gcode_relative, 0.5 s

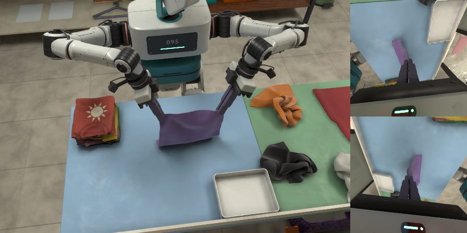R 484 -81 204, 17 34 -93, -99 7 -15, 3. L 485 129 208, 16 -40 -90, 99 6 14, 4. Base. Camera 1165 -114 1115, -60 7 -80, 13 99 -1

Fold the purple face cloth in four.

T1 G91 G1 X39.2 Y-0.6 Z-47.6 A-0.1 B-0.6 C0.0 S0.0
T2 G91 G1 X38.9 Y-0.3 Z-47.8 A0.2 B-0.5 C0.0 S6.2
